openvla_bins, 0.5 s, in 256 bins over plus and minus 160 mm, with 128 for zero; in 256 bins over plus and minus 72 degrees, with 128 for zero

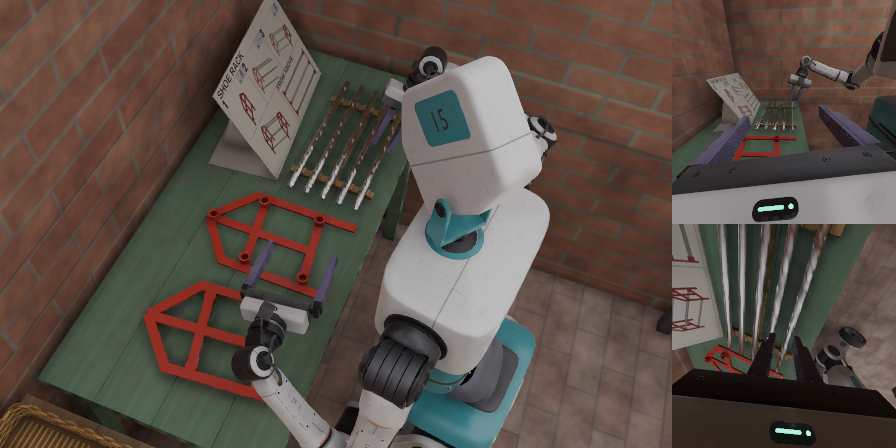R 122 -210 1767, -41 65 64, 90 42 14, 32. L -71 63 1395, 31 -73 61, 95 20 -24, 128. Base. Camera 1424, 5 -57 -82

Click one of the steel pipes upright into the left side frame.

130 138 142 118 133 130 64 128 128 128 128 128 128 255 128 128 128
